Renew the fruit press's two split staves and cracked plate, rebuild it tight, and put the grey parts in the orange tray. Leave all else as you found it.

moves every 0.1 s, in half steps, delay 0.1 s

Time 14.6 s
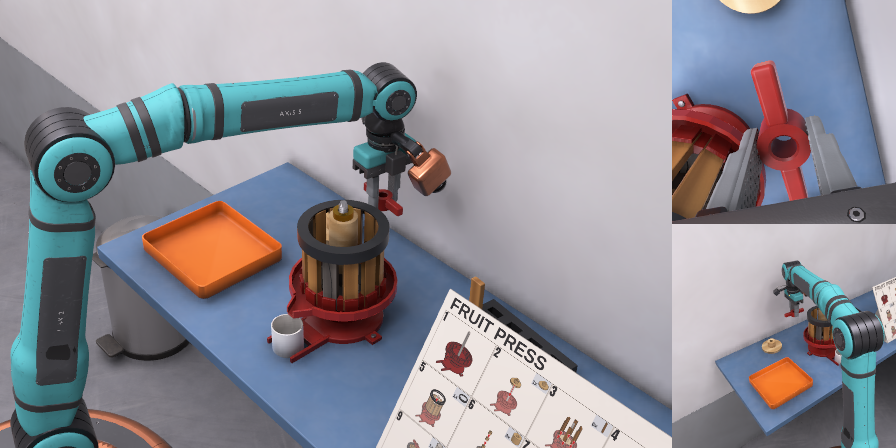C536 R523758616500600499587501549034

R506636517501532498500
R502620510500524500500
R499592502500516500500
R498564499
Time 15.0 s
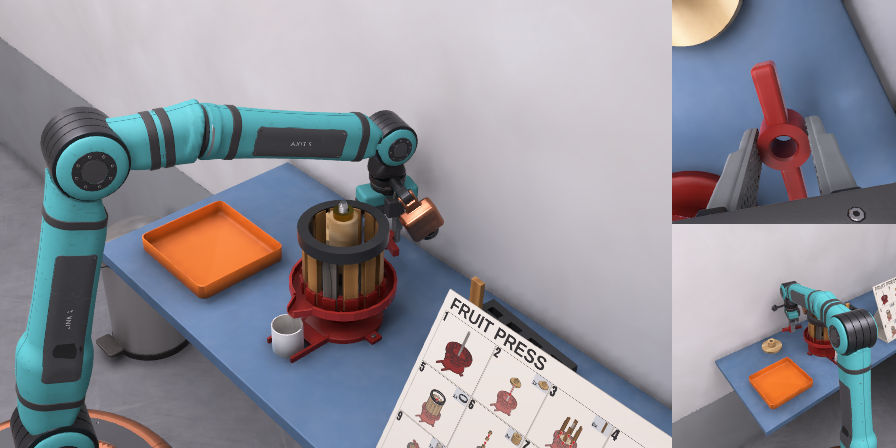C536 R524782618500600499594501533034

R499540497
R498526499
hold
R498502499
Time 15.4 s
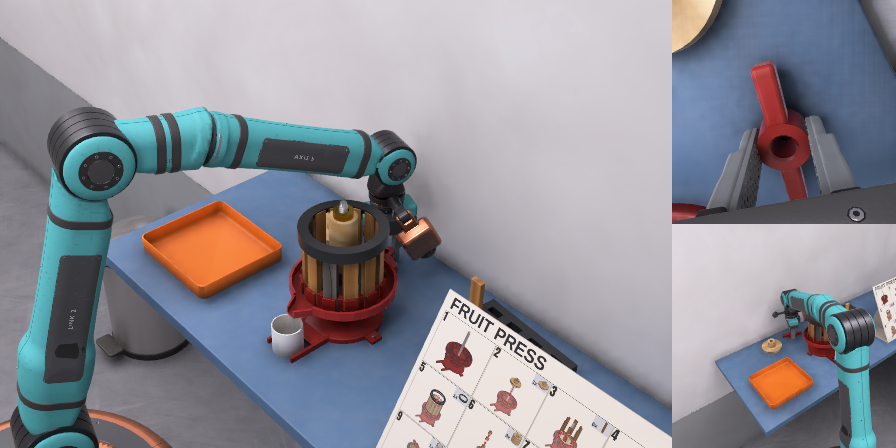C536 R524789618500600499595500532034

hold
hold
R498500499500500500516
hold
hold
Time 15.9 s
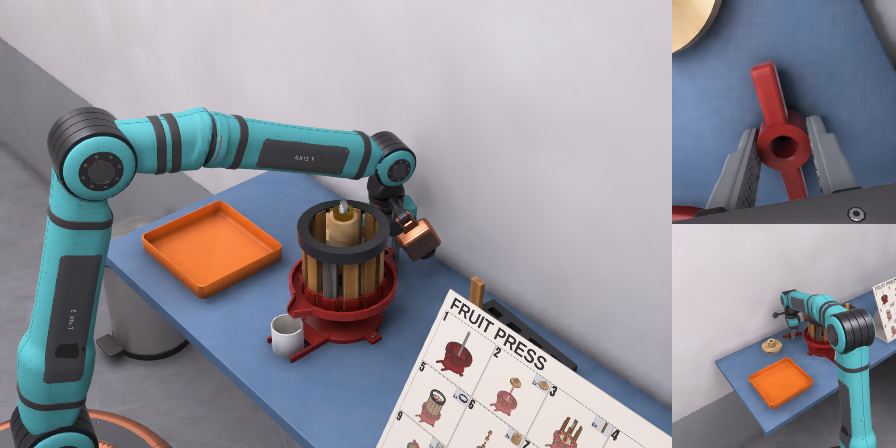C536 R524789618500600499595500532050

hold
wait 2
R501472498
R501444498
R499410497
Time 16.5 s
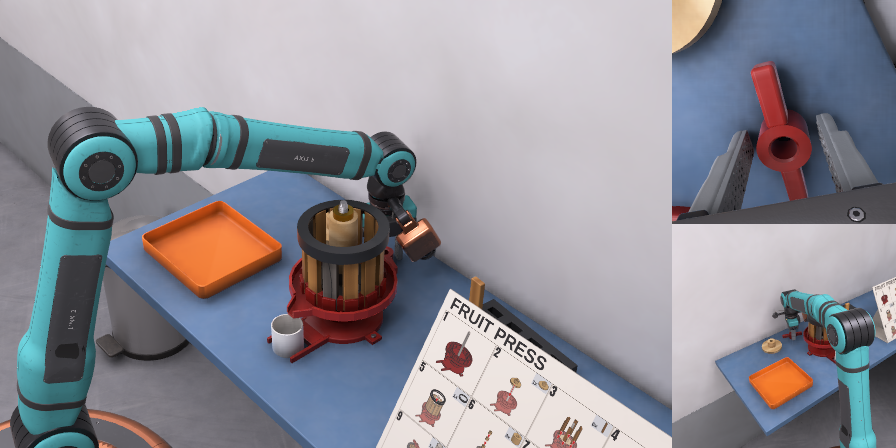C536 R525787618500600499595500532050

R497390497
R494370494
R492358487500500500538
R487354477500502500500
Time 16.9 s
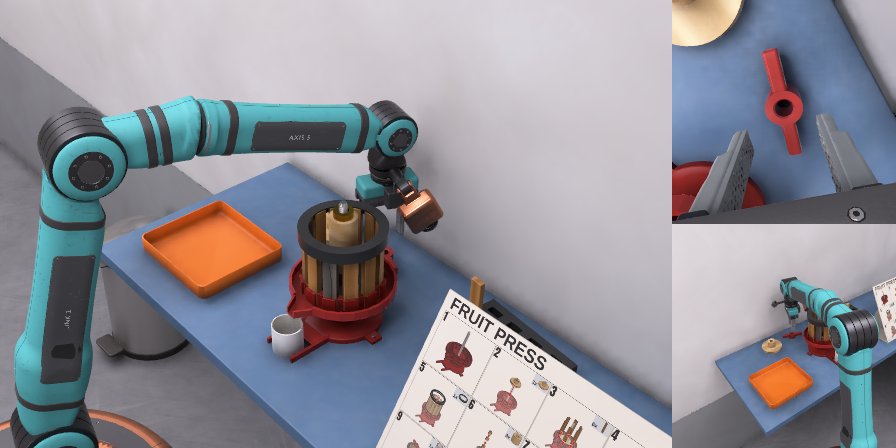C536 R524766617500600499595500532050

R481354464500504500500
R473362449500508500500
R465370434502510501500
R455388415502512501500
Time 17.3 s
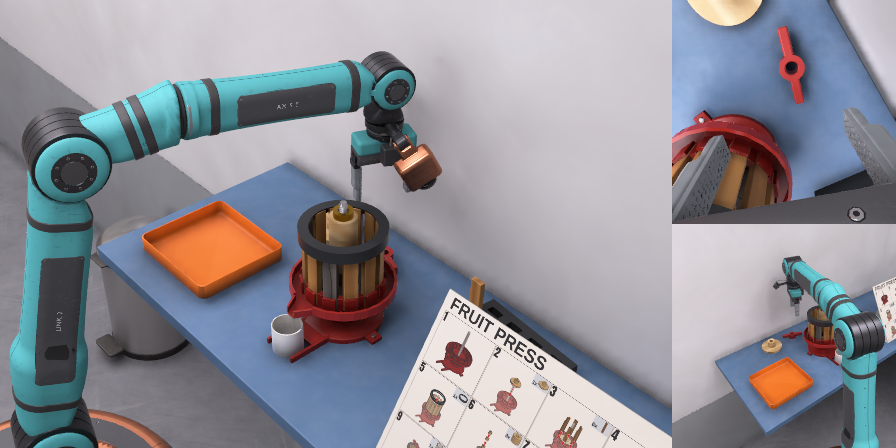C536 R520740610500600500596500529088

R446412399500512500500
R438446384500510500500
R436480381500510500500
R444518395
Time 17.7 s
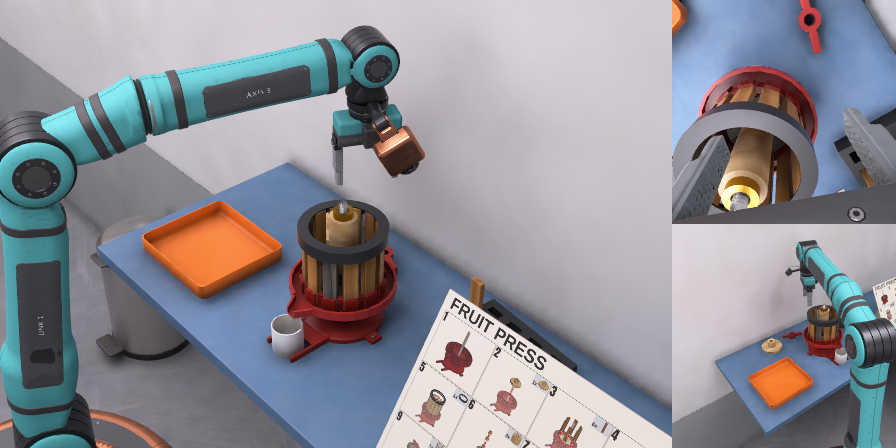C536 R511725591500600501598500522088

R456544417498506502500
R473556452
R486554477
R495546495
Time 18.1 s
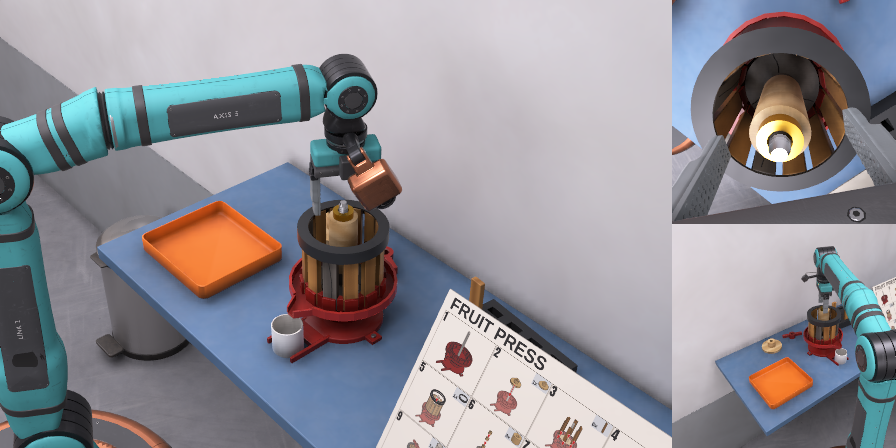C536 R503733578499600500598501518088

R496536497
R498520500
R498506500500500498516
hold
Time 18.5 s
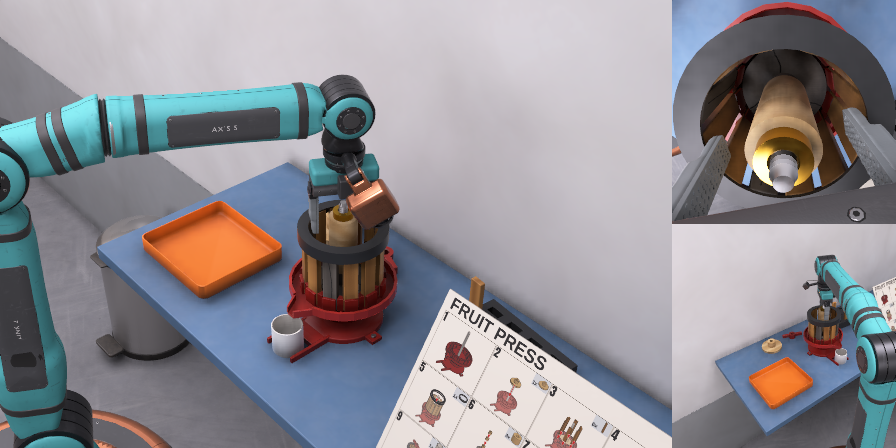C536 R503739577499600500598501519088

hold
hold
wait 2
R498472500
R498444500
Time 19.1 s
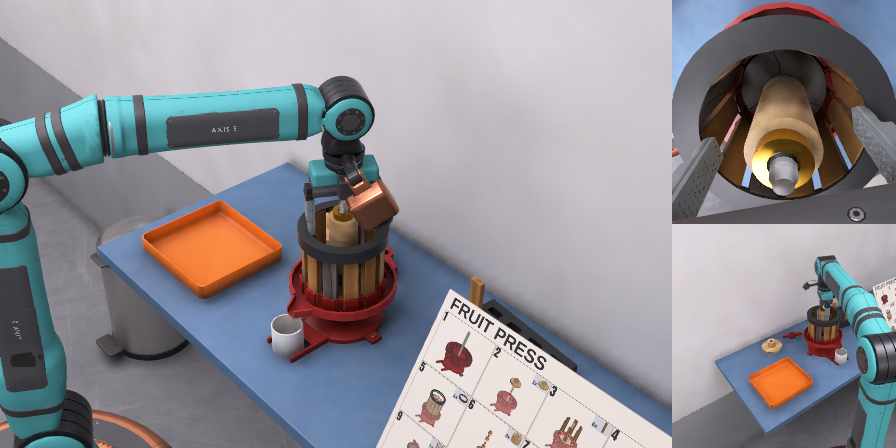C536 R503739577500600500598500519100

R499412496500502500500
R500398488500504500500
R503400462500508500500
R506416432500510500500
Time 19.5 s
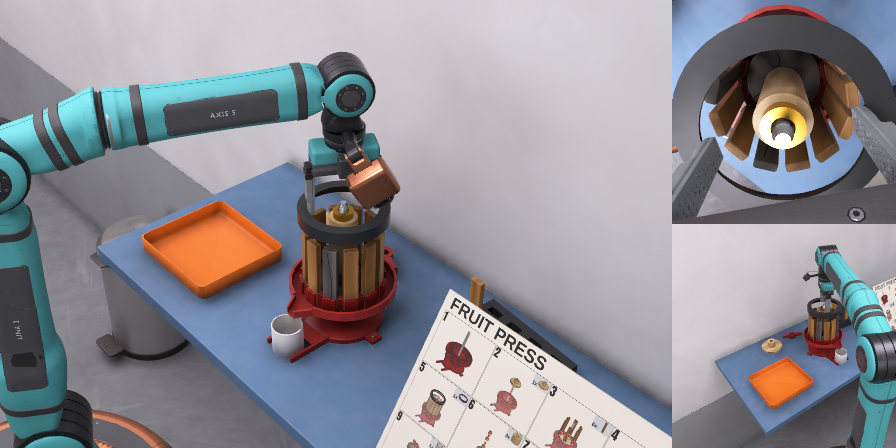C536 R504724576500600500599500517100

R509440396500514500500
R513462370500518500500
R515488361500520500500
R514514363500522500500
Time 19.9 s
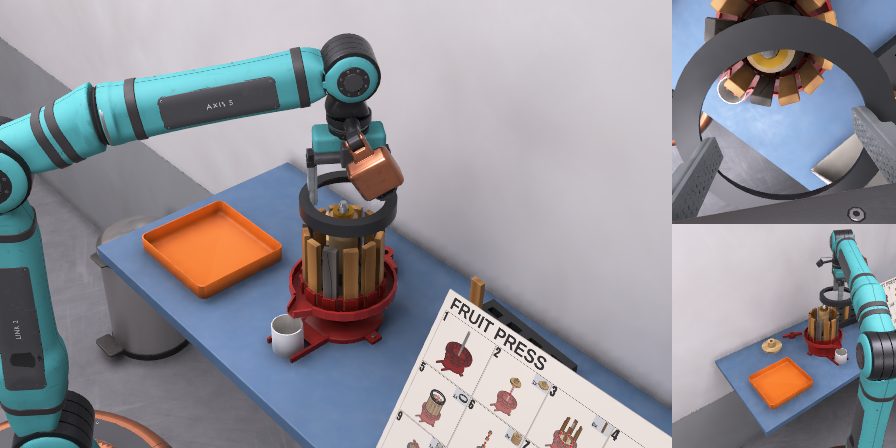C536 R506714556500600501600500507100

R512552376498522500500
R510586394498524500500
R508616420498526500500
R507634440498526500500
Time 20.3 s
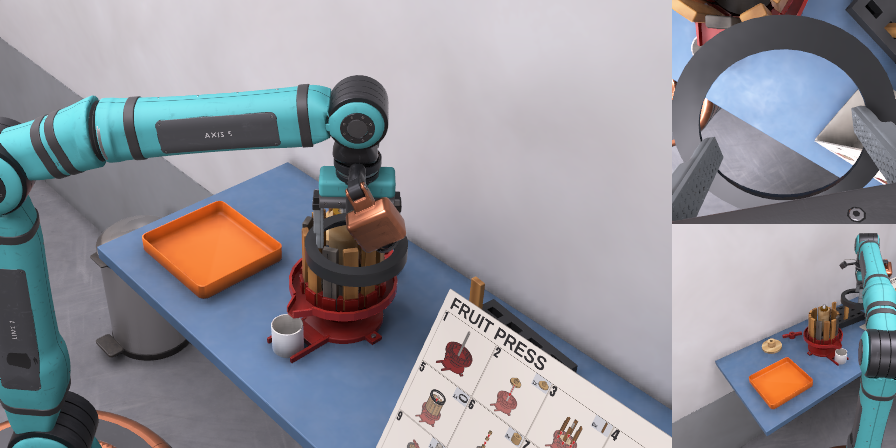C536 R508725535500600501600500493100

R502644460498526500500
R500648472498524500500
R499650482498522500500
R498648490500518498500
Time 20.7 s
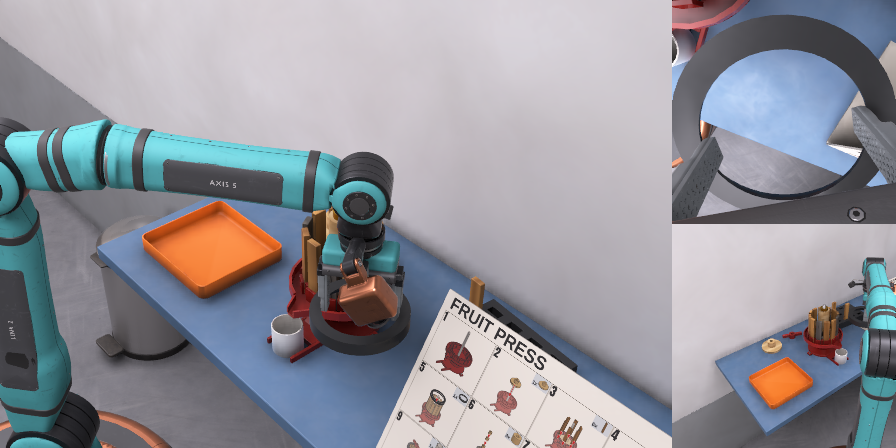C536 R509751527499600500597501476100

R497640497499514498500
R496624499499512498500
R498594501
R496564501500504500500
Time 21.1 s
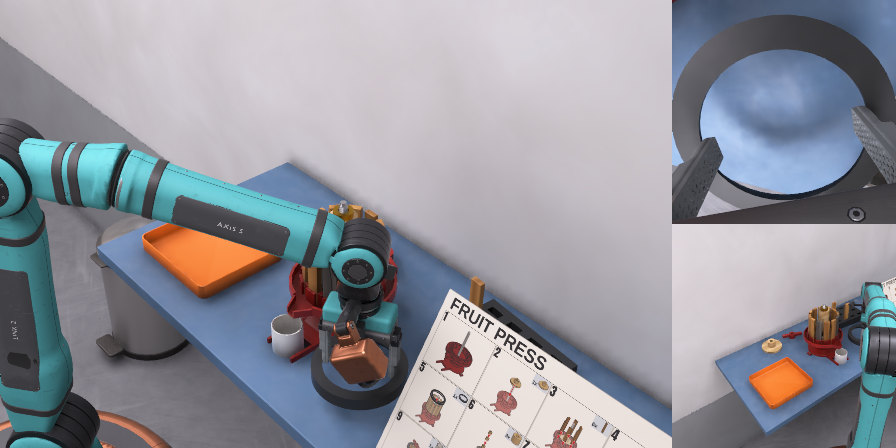C536 R509777526500600500595500467100

R496540501
R496526501
R498514501
hold
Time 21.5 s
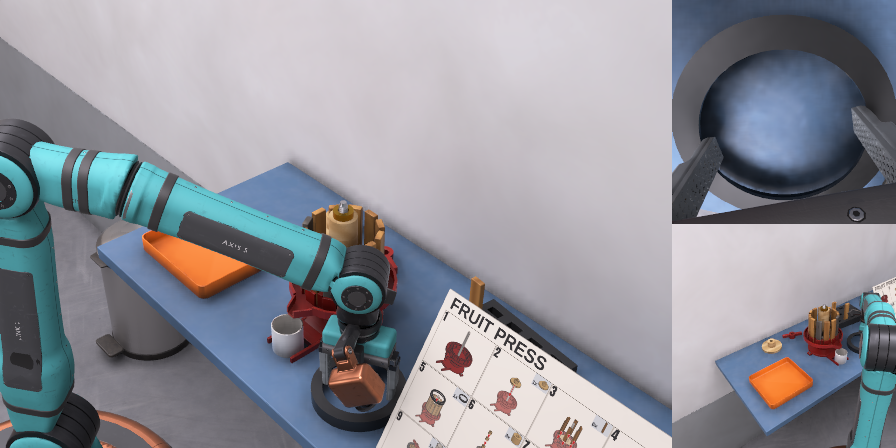C536 R509786526500600501594500467100

hold
R498500501498500501490
R498500501498500501490
R498498501500500500490
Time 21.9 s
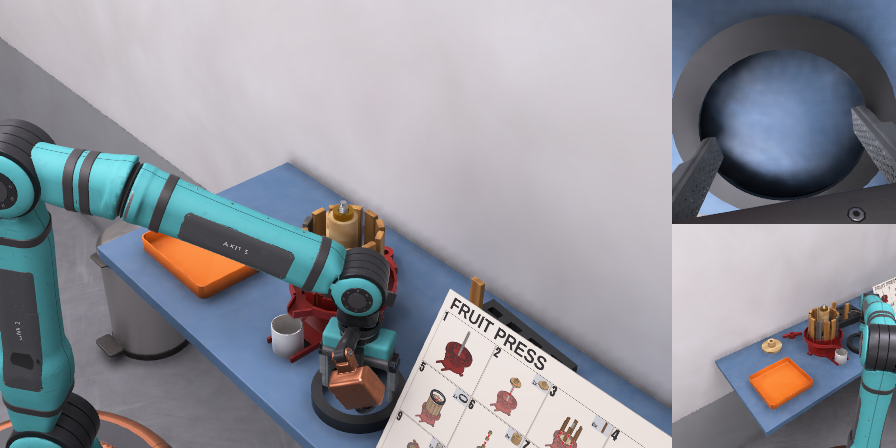C536 R509786526500600500594500467090

hold
hold
hold
hold
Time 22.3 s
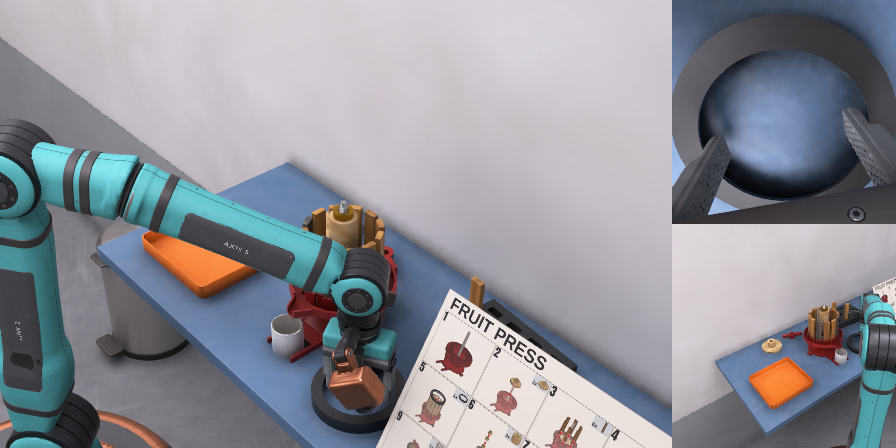C536 R509786526500600500594500467087

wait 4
R499498503
hold
hold
hold
R496472501
R497444503
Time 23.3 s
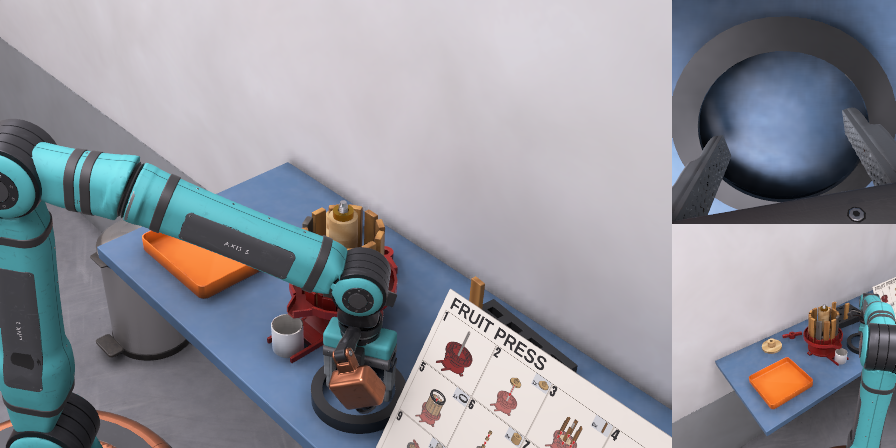C536 R510785526500600500594500467087

R496406506500494500500
R494382513500488500460
R486366526500482500460
R479362540500476500460
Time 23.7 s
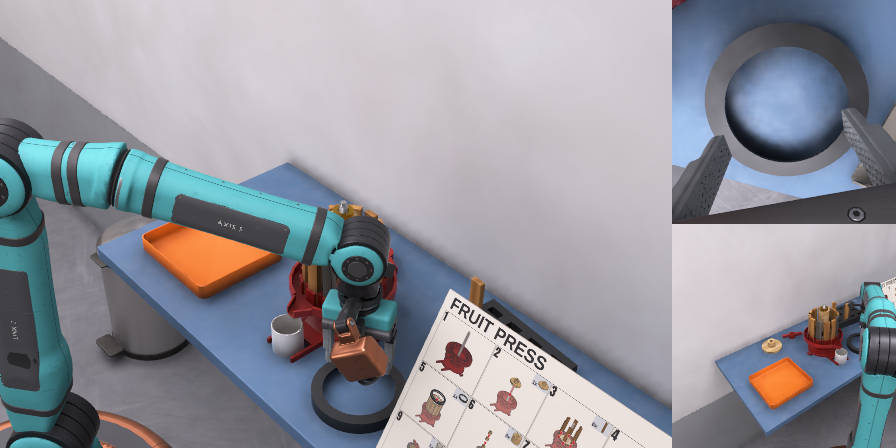C536 R509765528500600500596500473065

R471368558500472500460
R465378574500468500500
R457390592500466500500
R450404604500466500500
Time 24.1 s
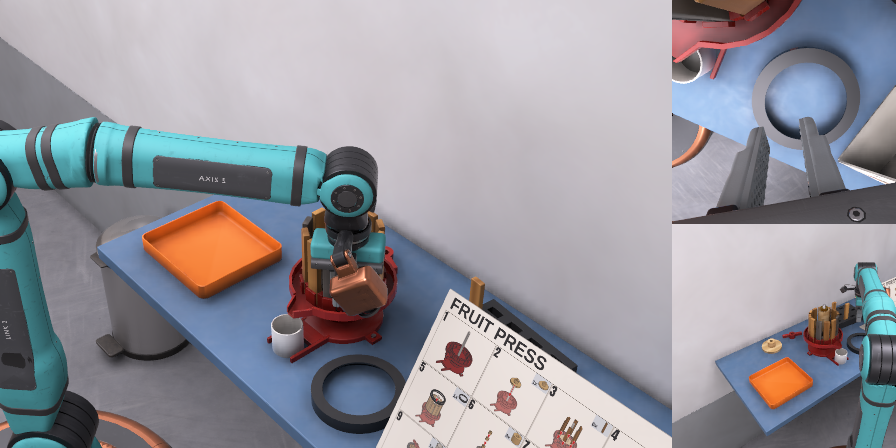C536 R503743541500600500600500492025

R445422615500468500500
R441440621502470500500
R443466622502474500500
R445490614502480500500
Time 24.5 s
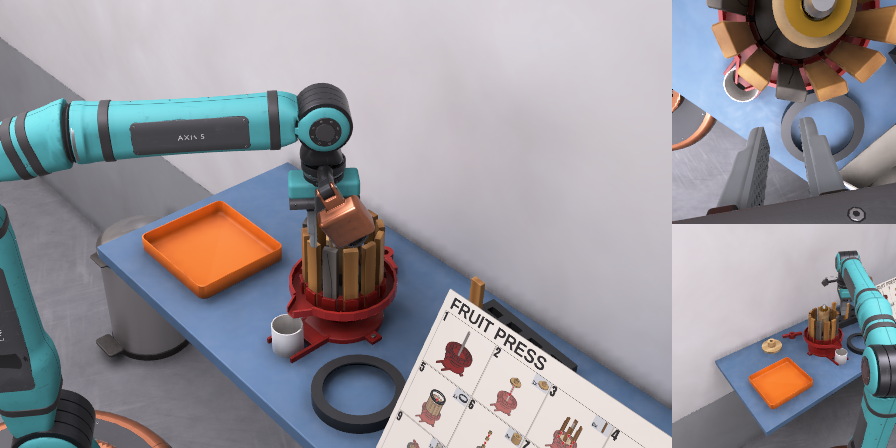C536 R493731562500600499599500511025

R458520586502486502500
R472540554502492502500
R488556524502496500500
R496560509
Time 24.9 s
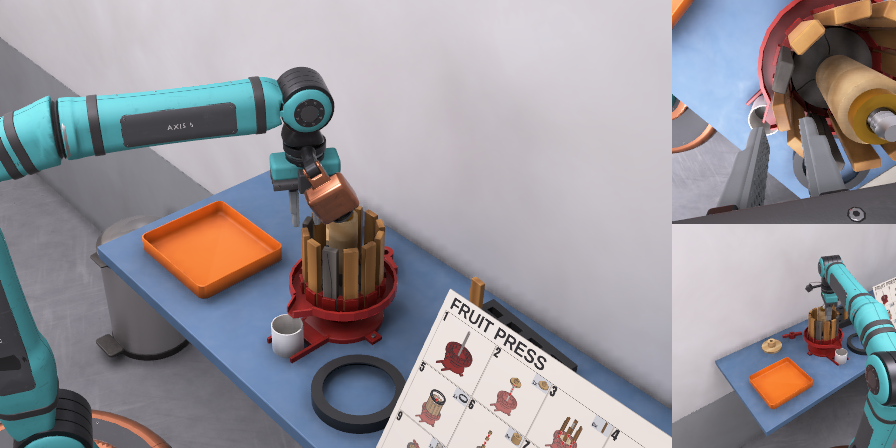C536 R487737574500600499598500518025

R498552502
R498538500
R498520500
R496506499500500500475
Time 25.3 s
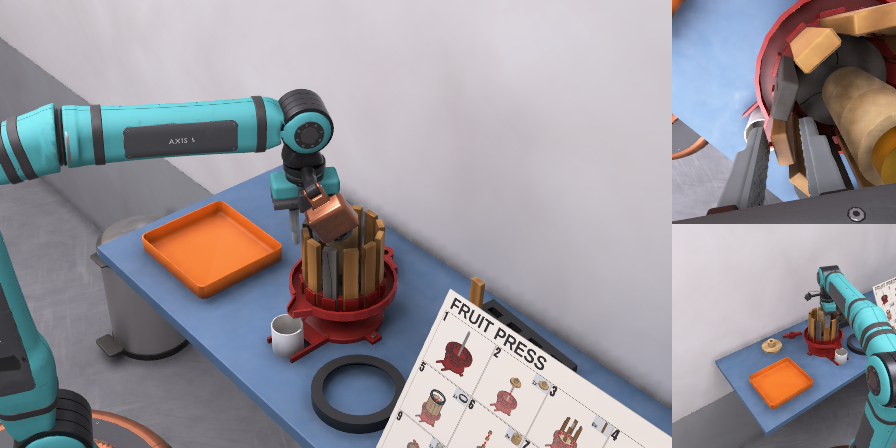C536 R487745575500600500598500518025

hold
hold
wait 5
R500500498
hold
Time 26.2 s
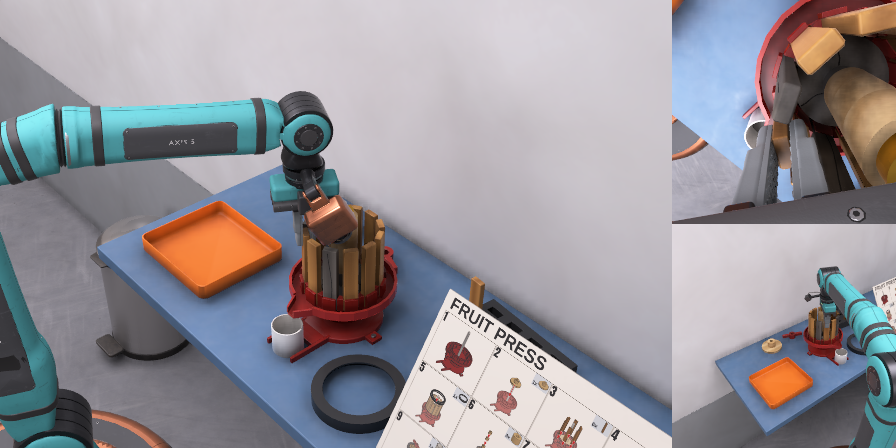C536 R487745575500600500598500518011

hold
hold
R498472500
R498442500
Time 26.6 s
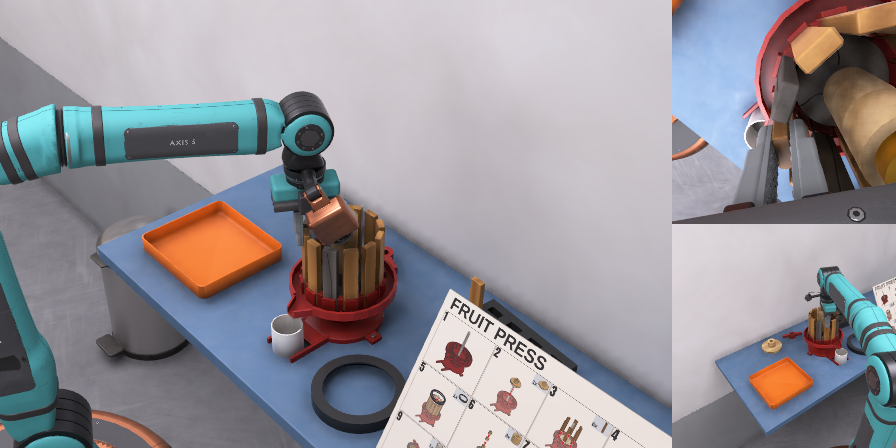C536 R487744575500600500598500518011

R498410500
R498392500
R498382500
R498380500
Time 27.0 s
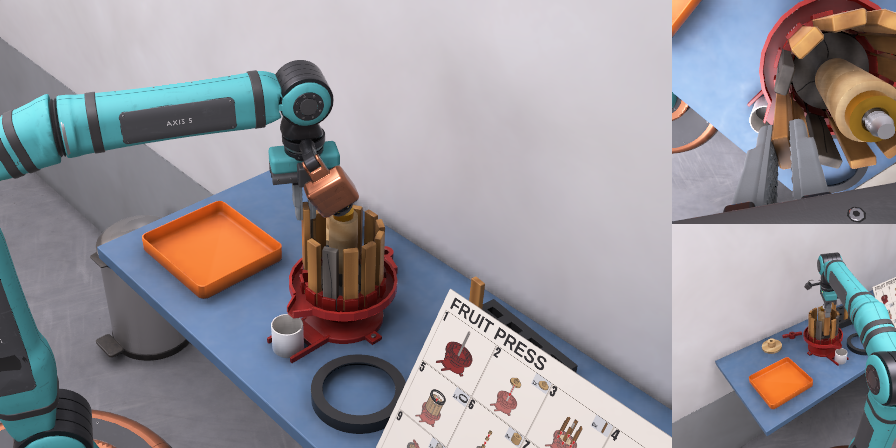C536 R487726575500600500598500518011

R498380500
R502382498500498500500
R516390493500496500500
R537408487500494500500
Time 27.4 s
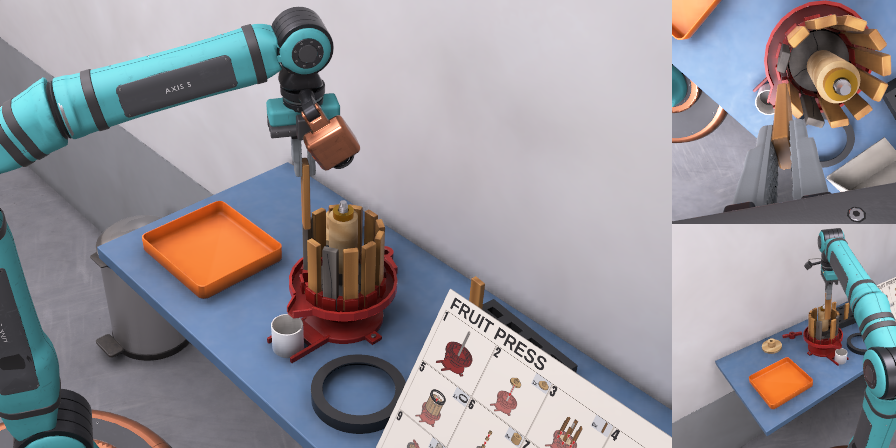C536 R488704574500600500598500519011

R570440477500490502500
R599474467500488502500
R622512460500484500500
R631542454500480500500
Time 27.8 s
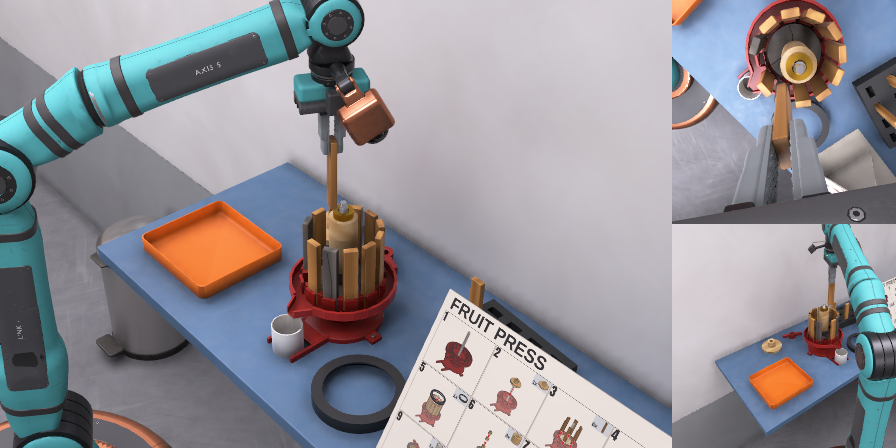C536 R505697569499600500596501526011

R629564454501478498500
R624580457501478498500
R616592460501476498500
R609602463500476500500
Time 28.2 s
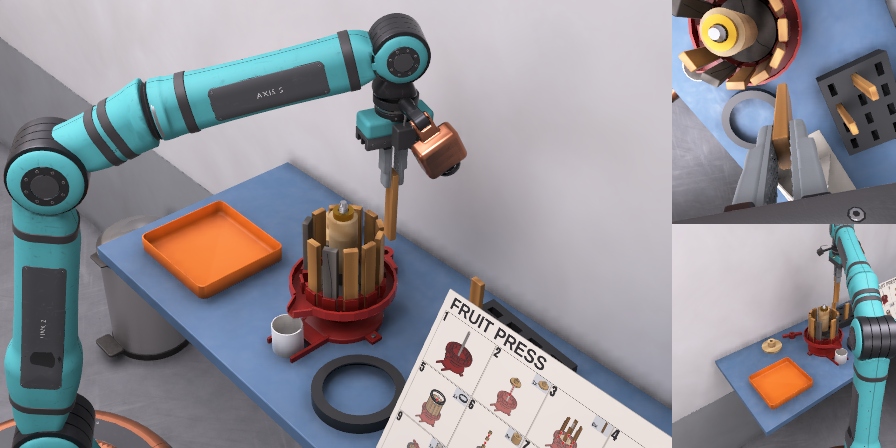C536 R528711561499600500592500540011

R599612467498478499500
R590620470499480497500
R574626476499482497500
R558626480501486498500
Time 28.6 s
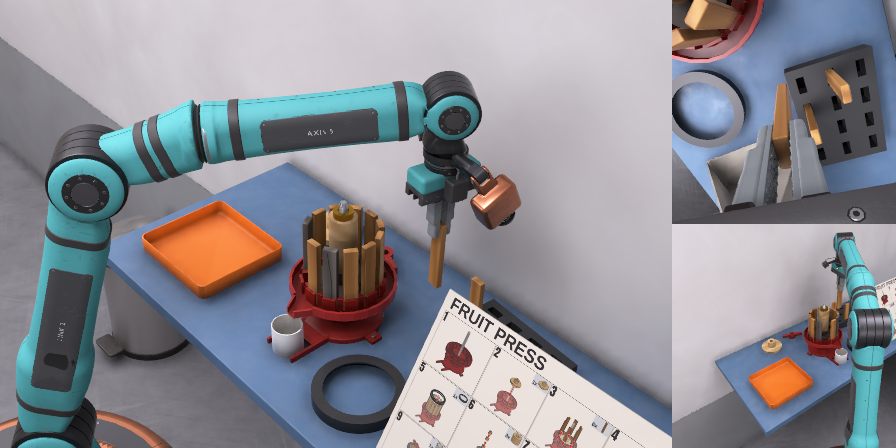C536 R545733555499600500585501552011

R532608489500490500500
R515582495
R501544498499498497500
hold
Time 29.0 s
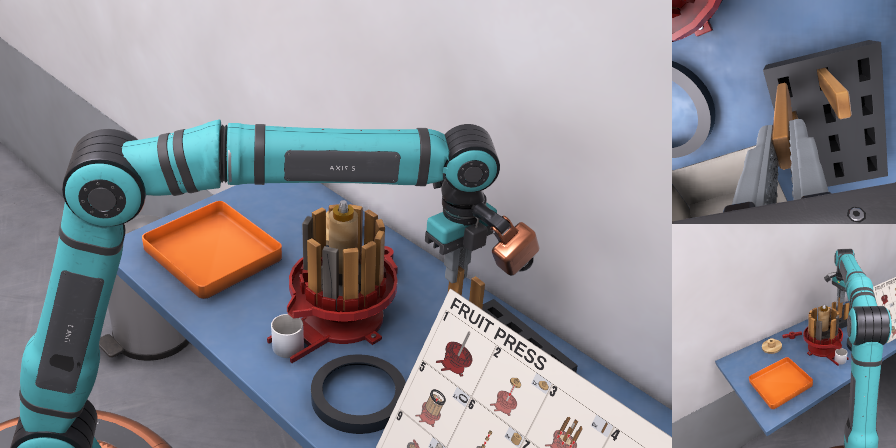C536 R550750554499600500583501556011

R497500501
hold
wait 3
R498496503
hold
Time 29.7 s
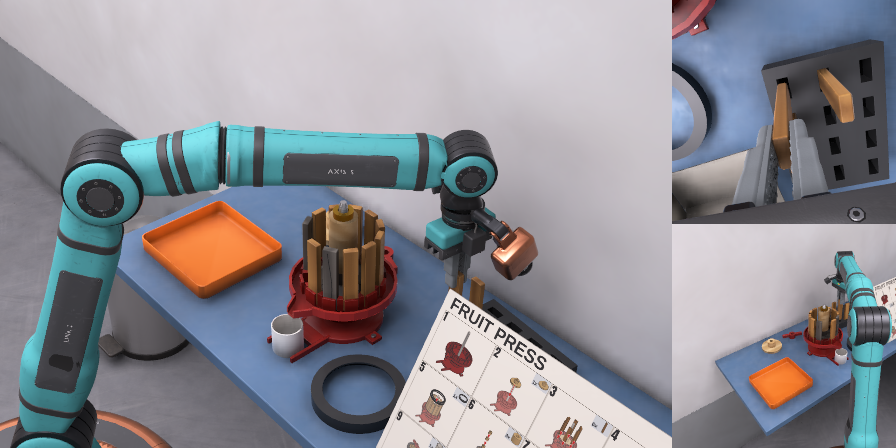C536 R550751554500600500583500556011

hold
hold
R496508502
R496522502
R496534502
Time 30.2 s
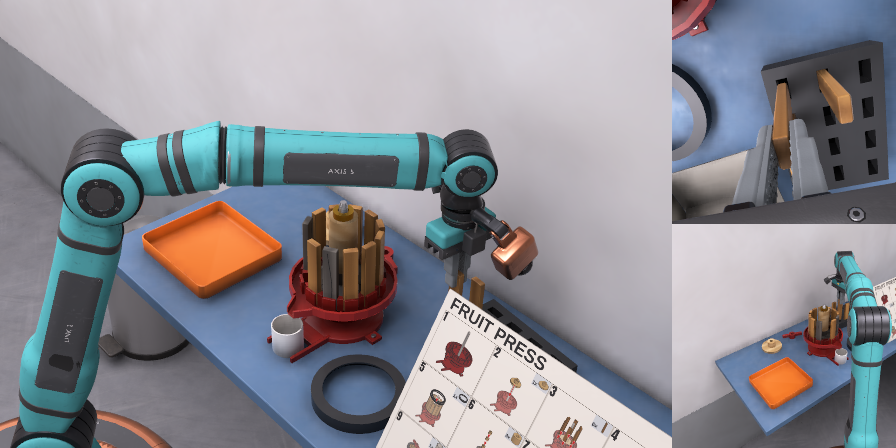C536 R550752554500600500583500556011

R497538501
R497540501
R497538501
R497524501
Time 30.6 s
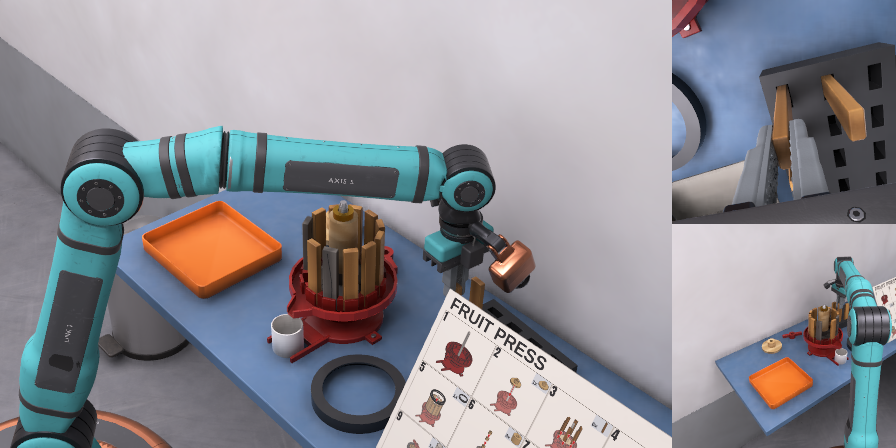C536 R550759554500600500583500556011

hold
hold
R497498501500500500514
hold
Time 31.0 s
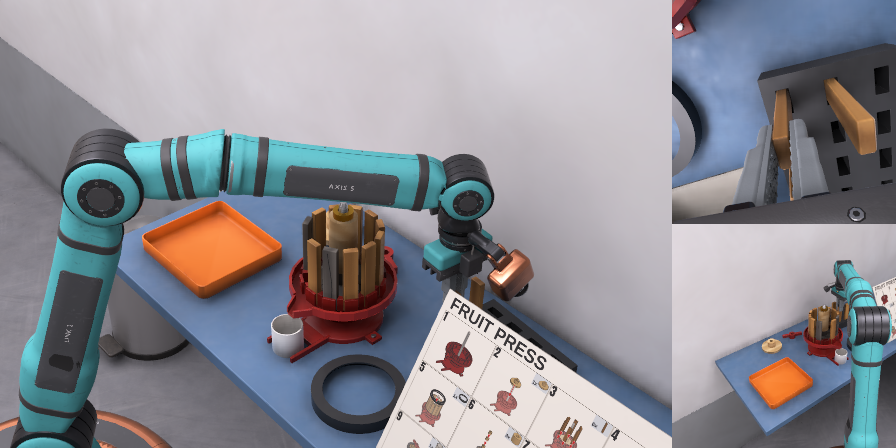C536 R550762554500600500583500556012

hold
hold
hold
hold
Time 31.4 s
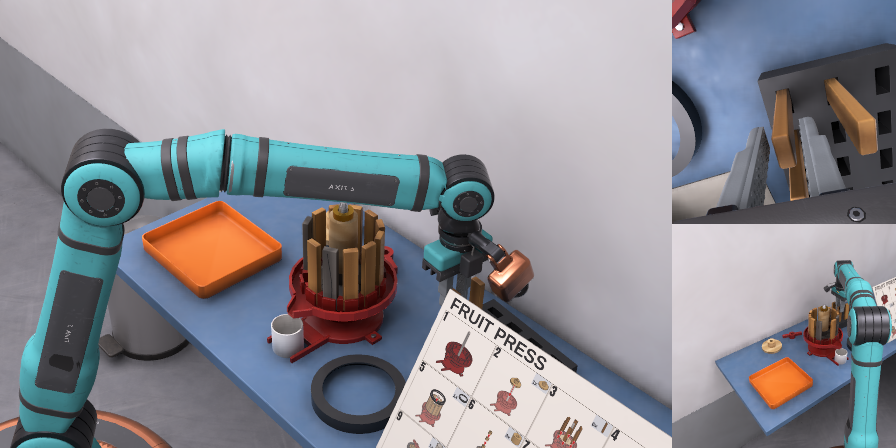C536 R550762554500600500583500556025

hold
hold
hold
R499472502
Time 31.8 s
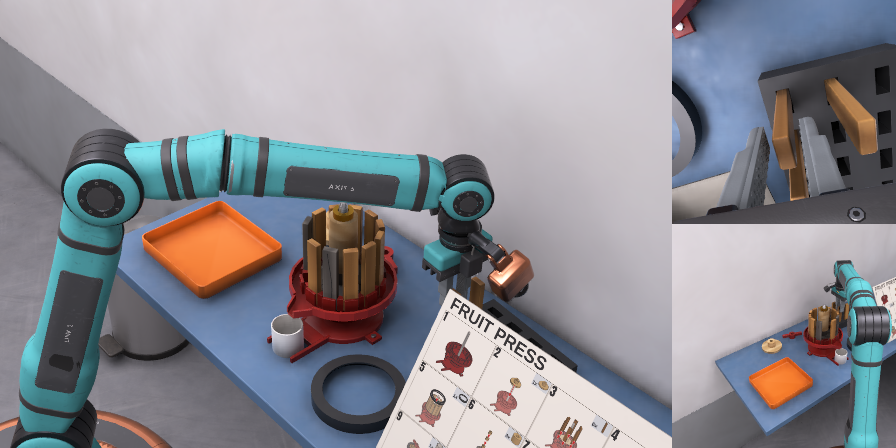C536 R550762554500600500583500556025

R499446502
R494420501
R485408504500498500500
R460398509
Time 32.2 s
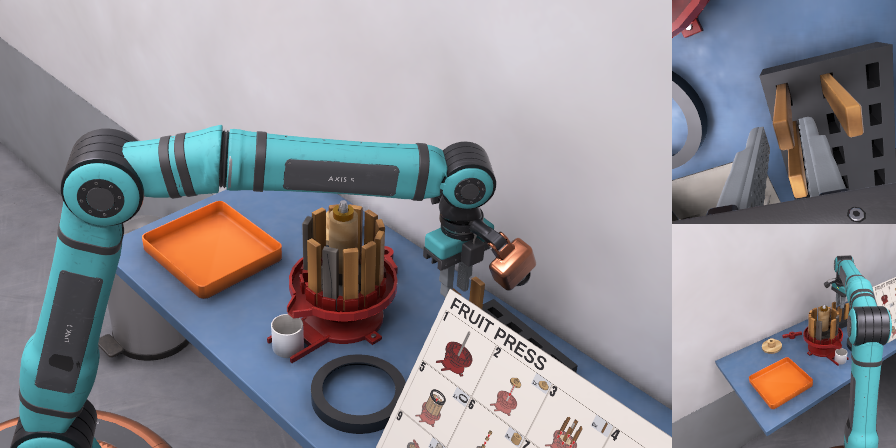C536 R550752554500600500583500556025

R434396516500496500500
R403404521500494500500
R385418525500494500500
R372436529500492500500
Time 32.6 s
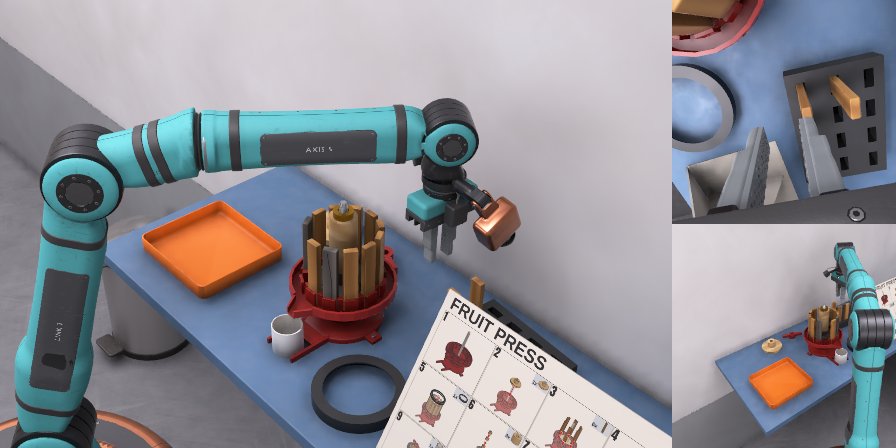C536 R537734557500600500581500558025

R366448528500492500500
R360464531500492500500
R360478531499492502500
R368502528499494502500
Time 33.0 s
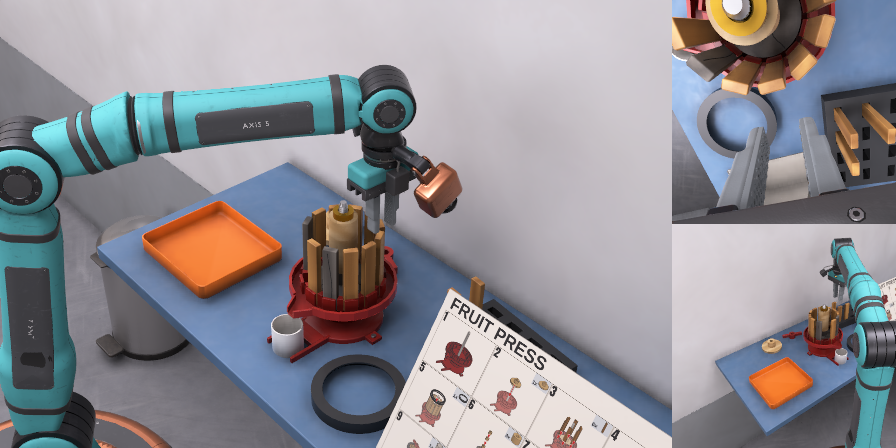C536 R512726562501600500578500562025

R382524525
R412548518502496501500
R444564511
R475570505
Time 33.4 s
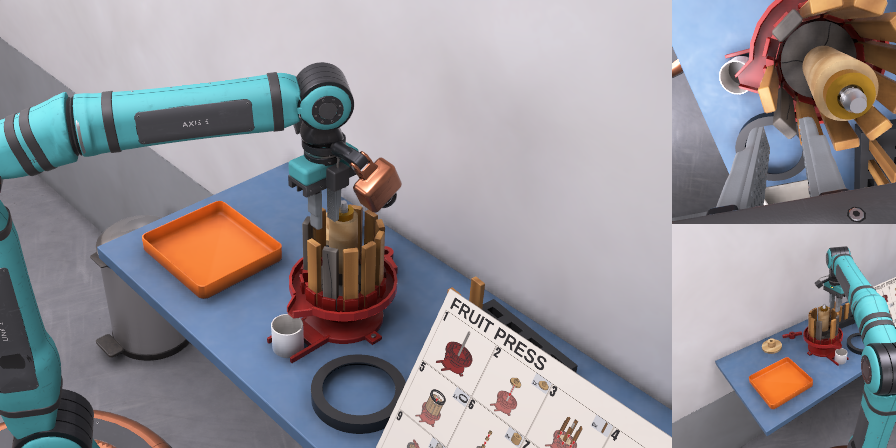C536 R492731567500600500576500565025

R490566502500500500500
R496552499
R498538499
R498520499
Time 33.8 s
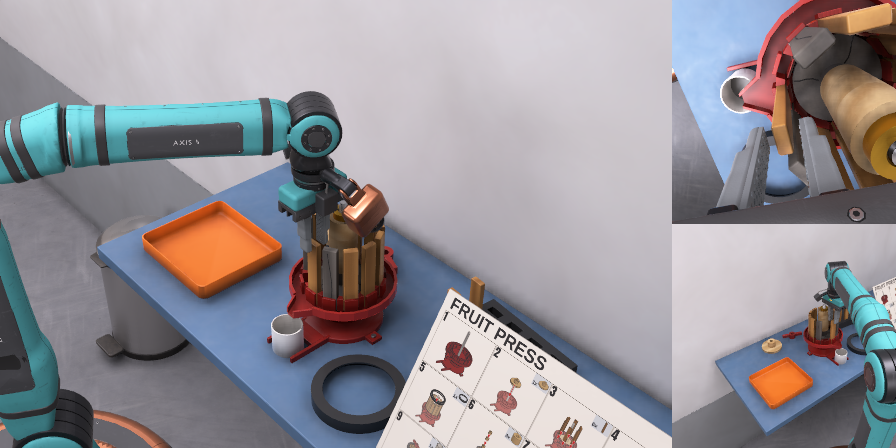C536 R491743567500600500576500565025

R497506500500500500475
R497498500
hold
hold
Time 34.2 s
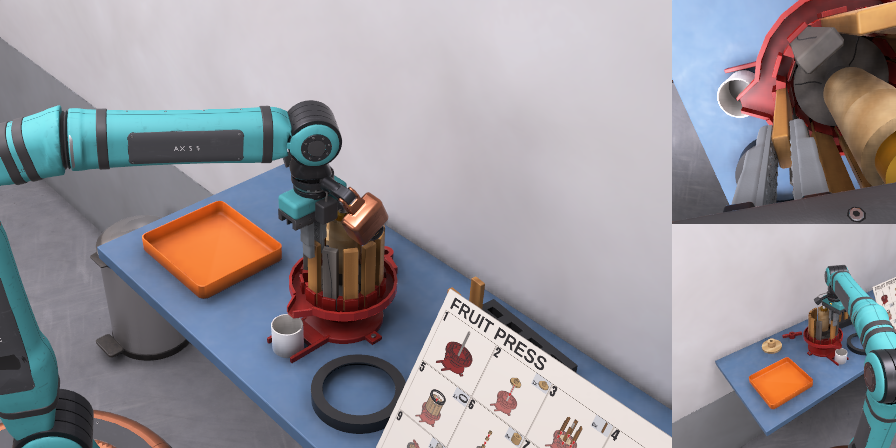C536 R491745567500600500576500565011

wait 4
R498498499
hold
hold
R498498499
hold
hold
R498472499
R498444499
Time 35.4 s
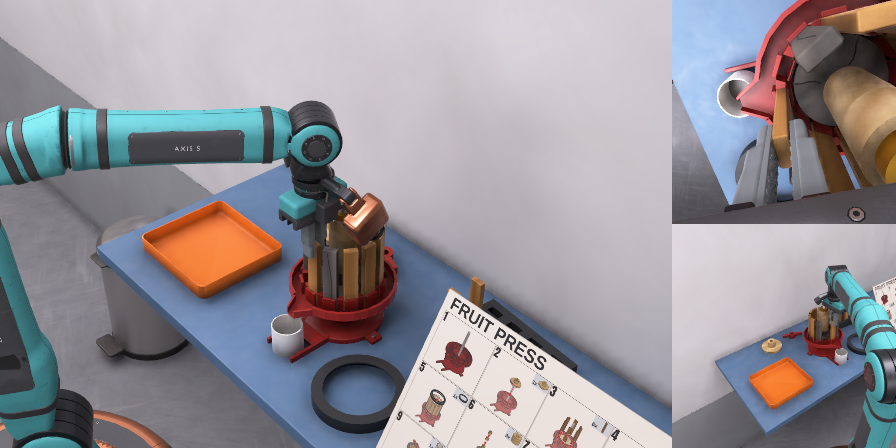C536 R491744567499600500576500565011

R497412500
R497396500
R499386502
R500384500
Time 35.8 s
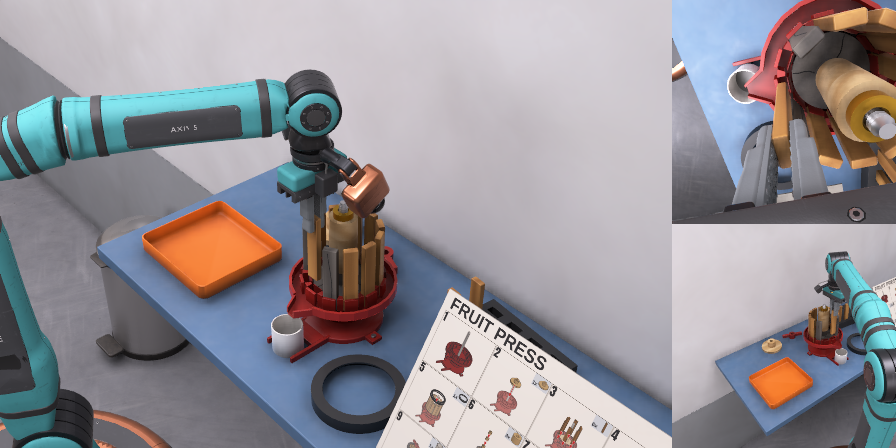C536 R491726567500600500576500565011

R498384499
R500388500
R517402502
R543422502500502500500
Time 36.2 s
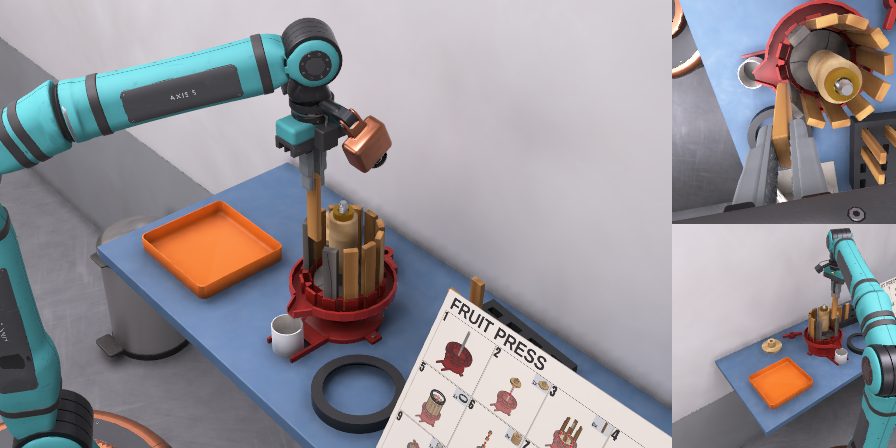C536 R492706567500600500576500565011

R584446501
R618466500500504500500
R641492501500506500500
R648512504500508500500
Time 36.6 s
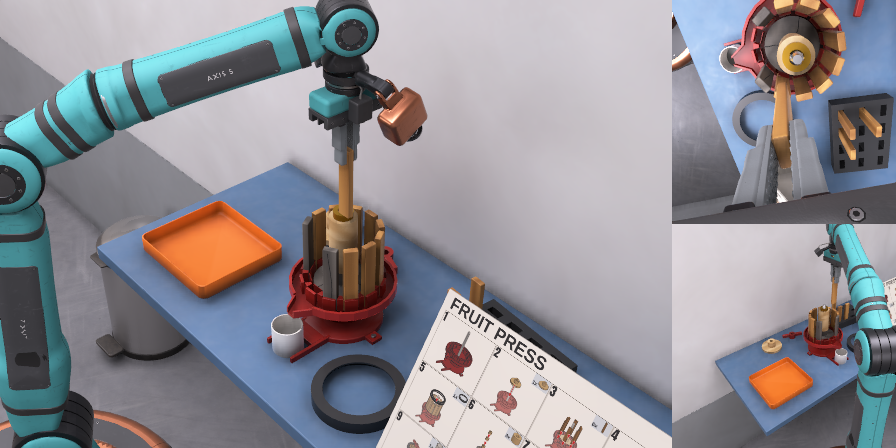C536 R511698567500600500578500563011

R647528503500508500500
R644540505500508500500
R640554502500508500500
R633566502
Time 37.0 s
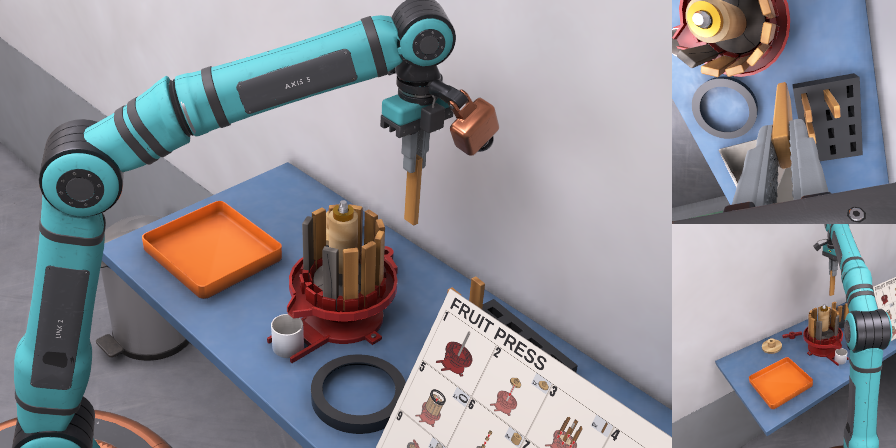C536 R538705568499600500581501559011

R625580502501506498500
R616590502
R604602502500504497500
R590614504498502499500
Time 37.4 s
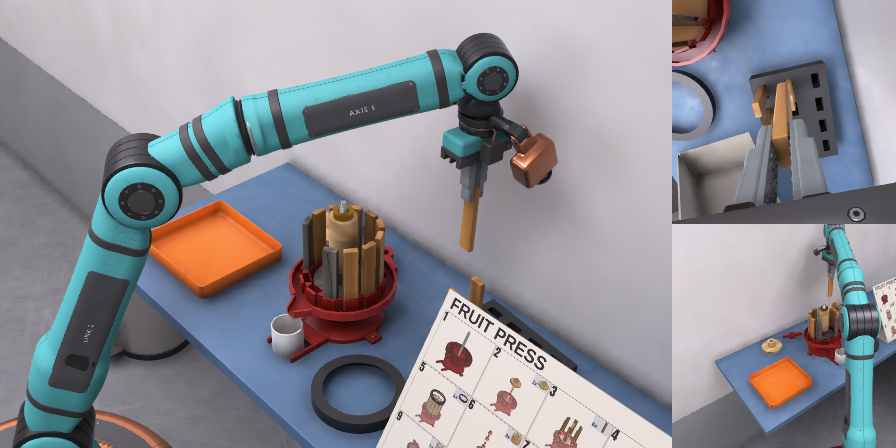C536 R561722568499600500582500557011

R568624503
R547626503
R525604502
R509576501
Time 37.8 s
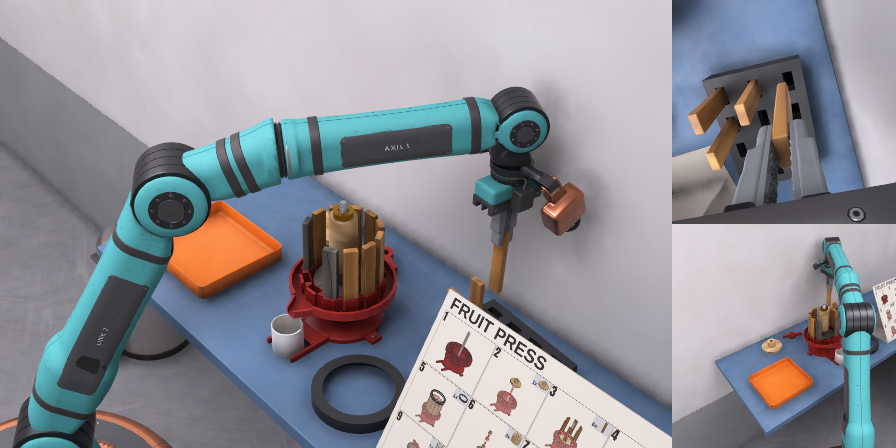C536 R571745568499600500583501556011

R502540501
R497516501
hold
hold
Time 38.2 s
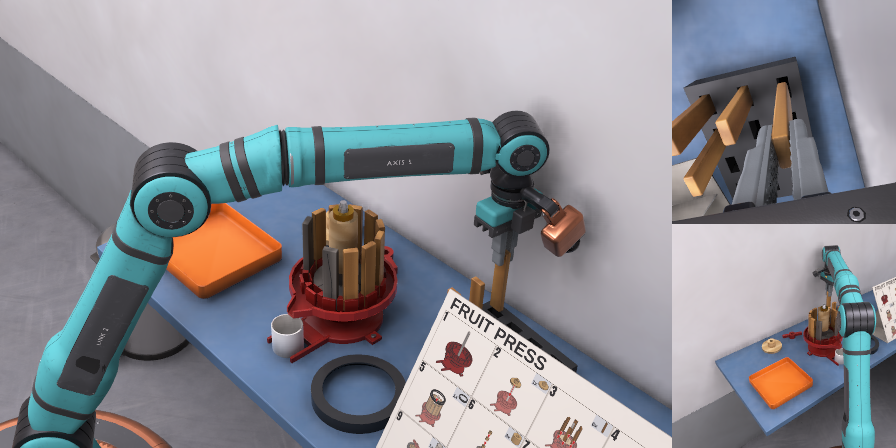C536 R572751568500600500583500556011

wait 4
R498496503
hold
hold
R497496501
hold
R497498501
R497510501
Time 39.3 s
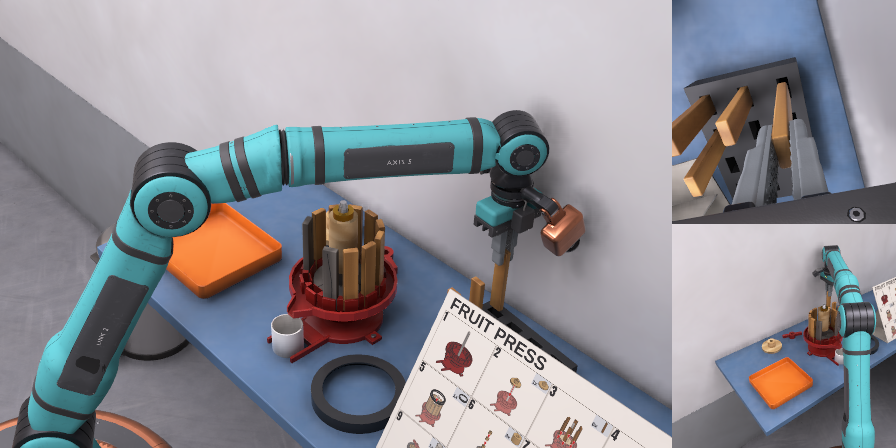C536 R572750568500600500583500556011

R496522502
R496534502501500498500
R496538502
R497540501
